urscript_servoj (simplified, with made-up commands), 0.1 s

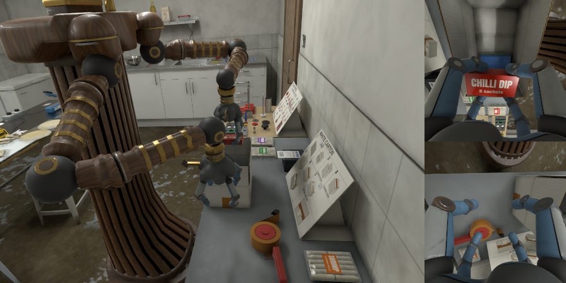R joints 85 70 -102 128 78 -83 -2, 484 -326 961, 0 26 -97, 70 69 18, 104, tips 0 -62 179, 62 0 179, 0 62 179, -62 0 179. L joints 30 86 -102 127 79 -82 144, 478 20 1005, 0 0 -100, -69 -73 0, 70, tips 0 45 176, 42 9 176, -6 -44 176, -47 -10 176. Torso joints 412. Base. Camera 629 -1102 1544, -18 88 -43, 98 17 -7
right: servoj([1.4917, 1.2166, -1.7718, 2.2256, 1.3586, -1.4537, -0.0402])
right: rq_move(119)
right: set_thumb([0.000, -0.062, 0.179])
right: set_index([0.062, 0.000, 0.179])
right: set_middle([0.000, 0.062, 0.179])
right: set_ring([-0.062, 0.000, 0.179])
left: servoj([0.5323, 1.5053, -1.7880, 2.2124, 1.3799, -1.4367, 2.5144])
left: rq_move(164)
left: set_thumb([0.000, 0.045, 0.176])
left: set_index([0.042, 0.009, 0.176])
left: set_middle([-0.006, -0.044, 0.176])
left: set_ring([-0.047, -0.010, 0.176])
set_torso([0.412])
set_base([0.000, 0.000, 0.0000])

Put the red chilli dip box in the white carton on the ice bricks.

right: servoj([1.4909, 1.2174, -1.7701, 2.2261, 1.3601, -1.4546, -0.0391])
left: servoj([0.5269, 1.4553, -1.8627, 2.1922, 1.2997, -1.4053, 2.5653])
left: rq_move(184)
left: set_thumb([-0.002, 0.020, 0.165])
left: set_index([0.010, -0.021, 0.158])
left: set_middle([0.021, -0.011, 0.158])
left: set_ring([-0.009, 0.021, 0.157])
set_torso([0.411])
set_base([0.000, 0.000, 0.0002])
